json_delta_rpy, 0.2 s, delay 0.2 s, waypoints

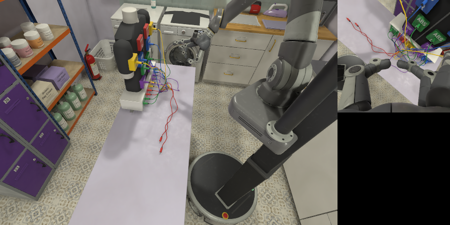R 567 60 313, 19 59 -78, 98 -10 17, 13, tips 0 -19 158, 30 125 157, 0 18 160, -30 122 159. Base. Camera -99 689 887, 51 -39 -76, -58 -81 3

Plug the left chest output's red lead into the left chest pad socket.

{"arm": {"position": {"x": -79.1, "y": 44.1, "z": -50.0}, "rotation": {"roll": 0.1, "pitch": 0.3, "yaw": 11.6}, "thumb": {"thumb_x": 0.0, "thumb_y": 0.5, "thumb_z": -0.2}, "index": {"index_x": 0.0, "index_y": 0.0, "index_z": -0.3}, "middle": {"middle_x": 0.0, "middle_y": -0.4, "middle_z": 0.6}, "ring": {"ring_x": 0.0, "ring_y": 3.6, "ring_z": -3.5}}}
